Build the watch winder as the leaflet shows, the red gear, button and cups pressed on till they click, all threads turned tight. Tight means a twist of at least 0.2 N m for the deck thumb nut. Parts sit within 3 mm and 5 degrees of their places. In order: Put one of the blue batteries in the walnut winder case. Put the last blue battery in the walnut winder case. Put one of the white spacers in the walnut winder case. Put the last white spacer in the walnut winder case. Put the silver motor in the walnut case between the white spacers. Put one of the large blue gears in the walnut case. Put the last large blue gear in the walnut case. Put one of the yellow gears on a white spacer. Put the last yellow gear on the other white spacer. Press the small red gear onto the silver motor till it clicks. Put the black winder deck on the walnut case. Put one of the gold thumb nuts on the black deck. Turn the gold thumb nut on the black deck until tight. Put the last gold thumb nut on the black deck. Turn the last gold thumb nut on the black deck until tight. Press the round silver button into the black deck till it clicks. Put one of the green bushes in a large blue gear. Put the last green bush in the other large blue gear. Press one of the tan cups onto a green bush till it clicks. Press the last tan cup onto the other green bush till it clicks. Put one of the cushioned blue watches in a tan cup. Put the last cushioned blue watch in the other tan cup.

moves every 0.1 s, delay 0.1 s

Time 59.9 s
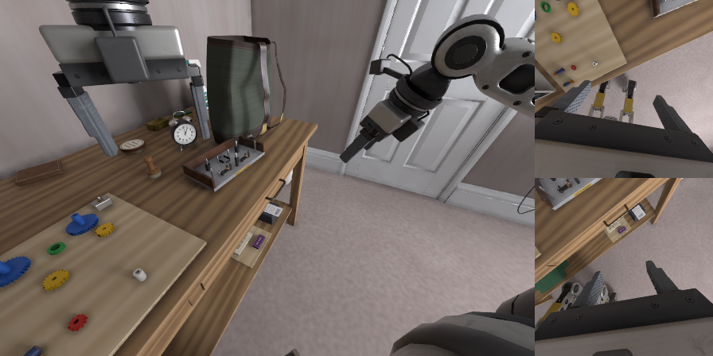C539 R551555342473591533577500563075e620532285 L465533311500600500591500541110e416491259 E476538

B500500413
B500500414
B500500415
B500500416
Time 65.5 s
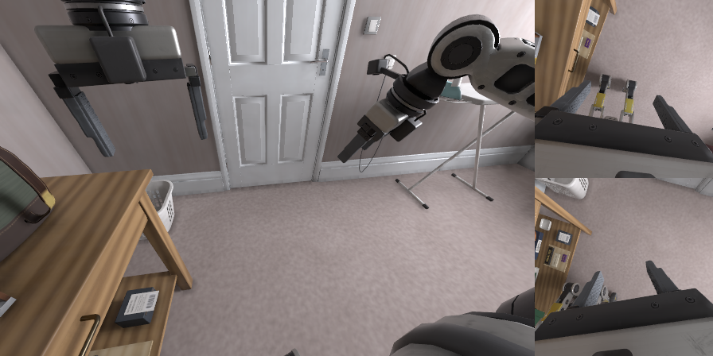C538 R550555343473591533577500563075e619532286 L464533311500600500591500541110e416492259 E476538

R500500500500499500500 B509501583
B509501584
B510501584
B510501585
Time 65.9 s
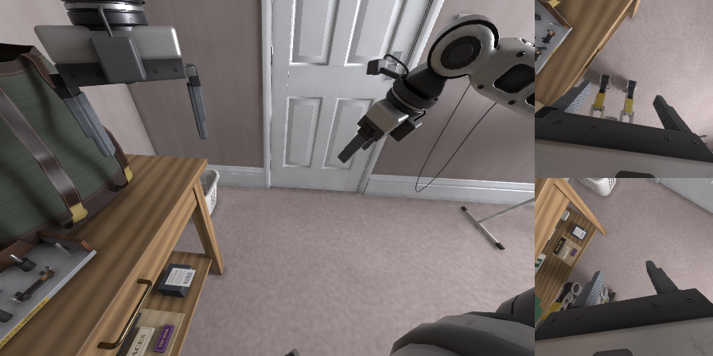C539 R550555343473591532577500564075e619532286 L464533311500600500591500541110e416492259 E476538

B510501585
B509501584
B509500582
B509500580
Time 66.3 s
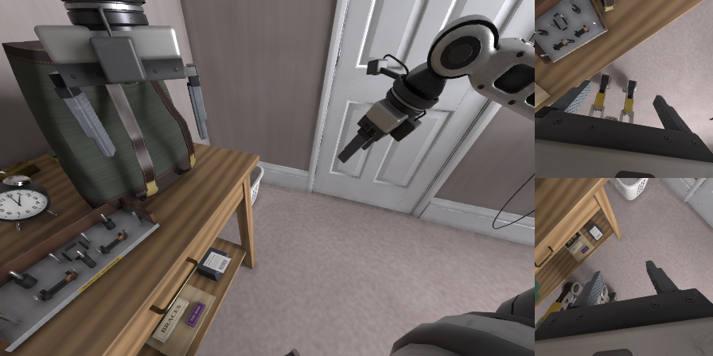C539 R550555343473591532577500564075e619532286 L464533311500600500591500541110e416492259 E476538

B509501578
B509501575
B508501571
B507500567
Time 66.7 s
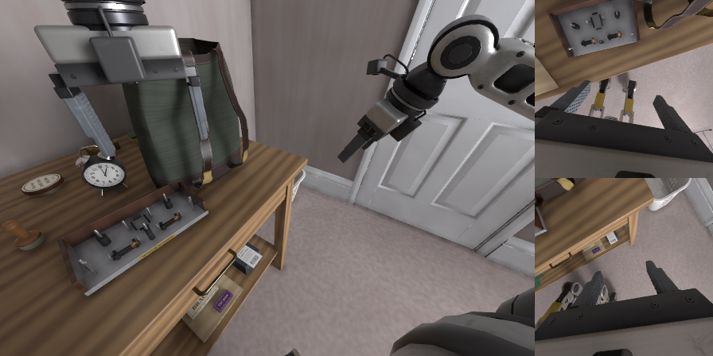C539 R550555343473591532577500564075e619532286 L464533311500600500591500541110e416492259 E476538

B507500562
B507500557
B506500552
R500500499 B505500546
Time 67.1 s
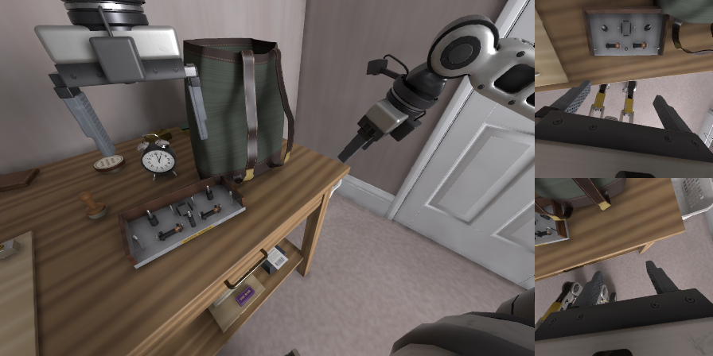C539 R550555343473591532577500564075e619532286 L464533311500600500591500541110e416492259 E476538

B504501540
R501500500500501500500 L501500500 B504501534
B503500527
R501500500 B502500520
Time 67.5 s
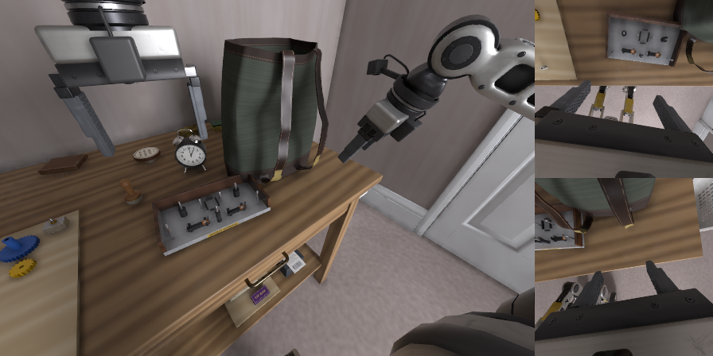C538 R550555342473591533577500564075e619532286 L464533311500600500591500541110e416492259 E476538

B501500513
R501499499 L501500500 B501500507
hold
hold
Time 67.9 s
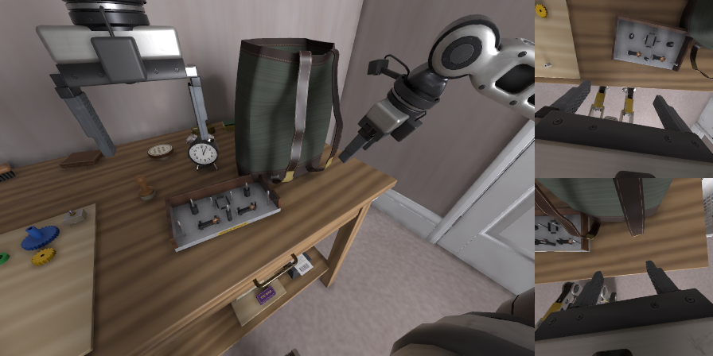C538 R550555342473591533577500563075e620532285 L464533311500600500591500541110e416492259 E476538

hold
hold
R501504503501499501500 L497505503500500500494
R503508506503498503494 L492511507500500500475
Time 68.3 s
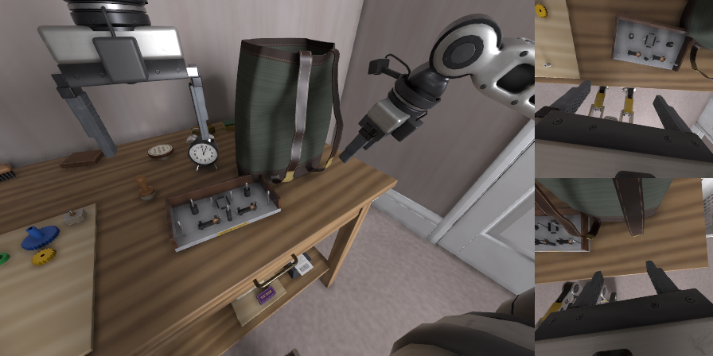C538 R550555342473591533577500564075e619532285 L464533311500600500591500541110e416492259 E476538

R504514510505496505500 L485521514500499500500
R505518513507495507495 L480529519500498500481
R507521516508494509500 L476534522
R508522517509494509495 L475535523500499500480
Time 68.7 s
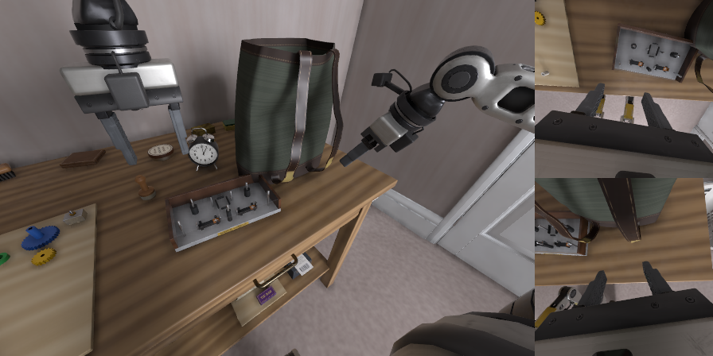C539 R552562347463585538573501568064e622532279 L457543317500600500591500542066e413496261 E476538

R507523516510494509500 L474536523500498500500
R504522516509494509497 L474537523501498500477
R502520515508494508500 L475537522e497519508
R500518514506496506500 L477538521500499500497e500518508
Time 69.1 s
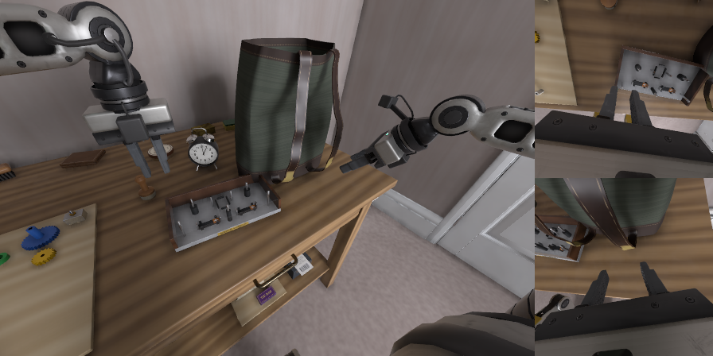C538 R555571354449574544566501575056e624531271 L446559327500600500590500544023e410506264 E476538

R498517512504498503500 L483539516500499500500
R495515511 L489539511
R493510509 L494529505
R493506507 L499516501
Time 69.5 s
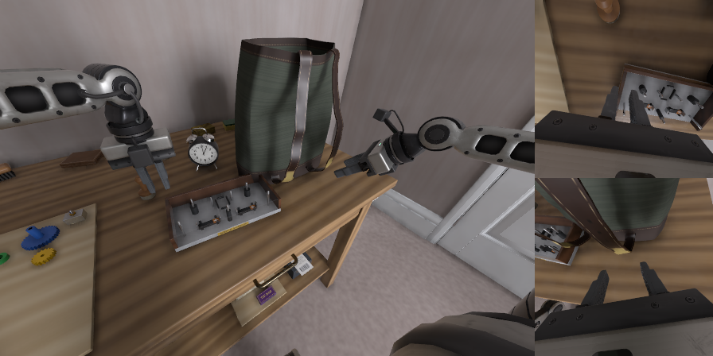C539 R553578359445569546564500577056e624532274 L440575333500600500589500545020e410514268 E476538

R496504504 L500507500
R499504501 L500505500
R501503500 L500503500
R501502500 L500502500
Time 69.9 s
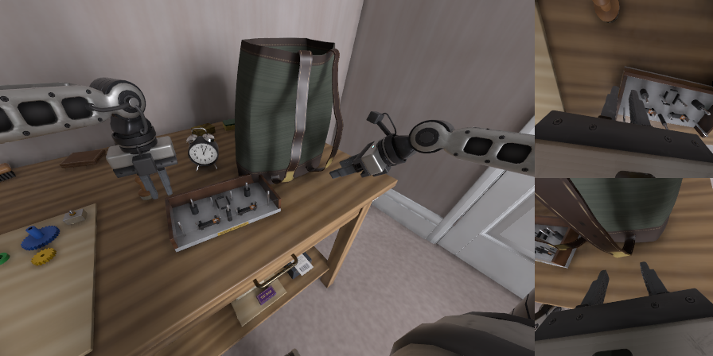C539 R552580361445569546564500577056e623532277 L439579333500600500589500545020e410517268 E476538

hold
L500500500
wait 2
R496501503 L500507500
R492502506 L499515500500499500500
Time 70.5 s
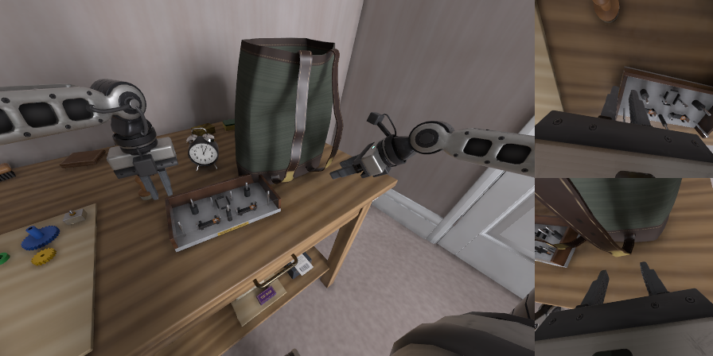C538 R552580361445569546564500577056e623532277 L440579333500600500589500545020e410517268 E476538

R490503508 L499519500
R490502509 L500519500
R490502509 L500520500
R490503509 L500520500
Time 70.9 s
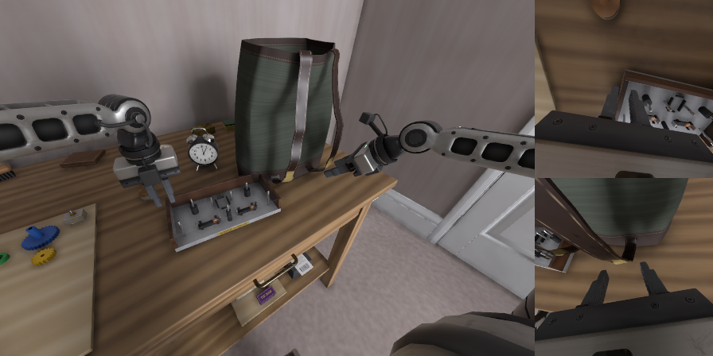C538 R548581364445569546564500577056e621533281 L439586333500600500589500546020e409521269 E476538

R490503508 L500517500
R492502508 L500514500
R495501505 L500508500
L500503500
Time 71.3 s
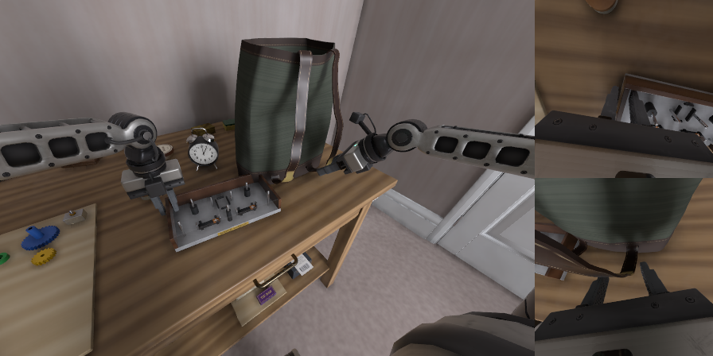C538 R544582368445569546564500577056e619534286 L439594333500600500589500546020e409525269 E476538

hold
R500500499500500500460 L500500500500500500480
R500500500500500500460
R500500500500500500460
